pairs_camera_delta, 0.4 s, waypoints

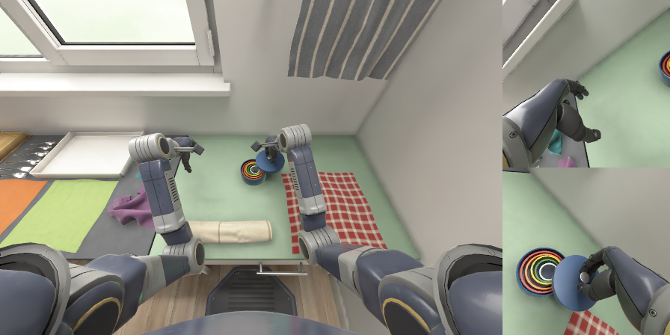R 81 -41 686, 0 60 80, -21 -78 59, 16, tips 15 31 124, 24 63 126, 6 61 125, -11 43 56, -22 42 51. L -228 -31 640, 0 53 85, 0 85 -53, 76, tips 15 -1 124, 24 -92 125, 6 -92 125, -10 -40 66, -21 -39 59. Base. Head 0 53. Camera 1418, 0 -60 -80

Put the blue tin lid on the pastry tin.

R: position x=-47 y=+12 z=-4 rotation rx=-0.1 ry=-1.3 rz=-1.8 grip=-14 thumb thumb_x=+2 thumb_y=+16 thumb_z=-5 index index_x=-2 index_y=-11 index_z=-3 middle middle_x=+1 middle_y=-4 middle_z=-2 ring ring_x=+0 ring_y=+0 ring_z=-1 little little_x=+1 little_y=-1 little_z=+1 | L: grip=+1 thumb thumb_x=+0 thumb_y=+1 thumb_z=+0 index index_x=+0 index_y=+0 index_z=+0 middle middle_x=+0 middle_y=-1 middle_z=+0 ring ring_x=+0 ring_y=+0 ring_z=+0 little little_x=+0 little_y=+0 little_z=+0 | base forward=+0 left=+0 turn_left=+0.0
